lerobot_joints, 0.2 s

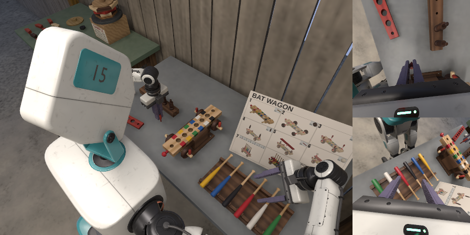R joints 78 68 -75 86 120 -97 62, 414 -319 151, -23 52 -82, 70 68 24, 73. L joints 85 56 -82 113 88 -94 -34, 420 248 116, 0 0 -100, 100 -1 0, 12. Torso joints 323. Base. Camera 2 -402 987, 41 50 -76, 71 -70 -9
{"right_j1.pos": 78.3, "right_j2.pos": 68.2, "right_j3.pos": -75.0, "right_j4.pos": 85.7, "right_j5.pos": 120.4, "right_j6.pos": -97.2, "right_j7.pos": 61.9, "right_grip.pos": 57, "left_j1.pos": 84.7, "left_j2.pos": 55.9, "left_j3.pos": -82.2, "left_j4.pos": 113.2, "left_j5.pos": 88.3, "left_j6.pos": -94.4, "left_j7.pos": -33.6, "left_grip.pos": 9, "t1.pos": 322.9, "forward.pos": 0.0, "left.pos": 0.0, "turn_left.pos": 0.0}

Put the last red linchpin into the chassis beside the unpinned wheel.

{"right_j1.pos": 78.2, "right_j2.pos": 68.2, "right_j3.pos": -75.0, "right_j4.pos": 85.7, "right_j5.pos": 120.4, "right_j6.pos": -97.1, "right_j7.pos": 61.8, "right_grip.pos": 57, "left_j1.pos": 84.4, "left_j2.pos": 50.3, "left_j3.pos": -81.7, "left_j4.pos": 117.1, "left_j5.pos": 88.7, "left_j6.pos": -95.2, "left_j7.pos": -24.2, "left_grip.pos": 0, "t1.pos": 323.0, "forward.pos": 0.0, "left.pos": 0.0, "turn_left.pos": 0.0}
